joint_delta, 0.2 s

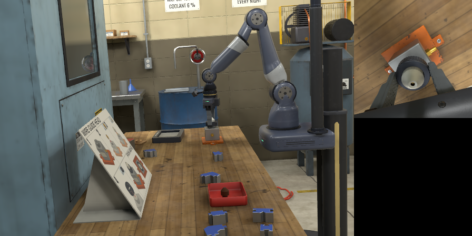R joints 0 23 109 0 48 -163, 407 1 98, 0 0 -100, -28 -96 0, 53. Torso joints 515. Base. Camera 503 2135 476, 3 -99 -16, -100 -2 -7

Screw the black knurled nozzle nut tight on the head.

R503501498507504559490 B500500500
